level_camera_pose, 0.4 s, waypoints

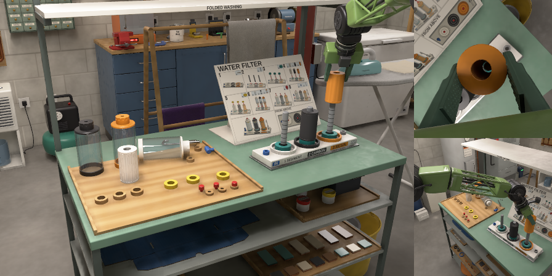R 435 347 1383, 3 87 50, 100 0 -6, 54. Base. Camera 592, 0 38 93, 100 0 0
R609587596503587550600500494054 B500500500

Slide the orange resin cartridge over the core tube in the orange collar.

R609601596503587550600500494043
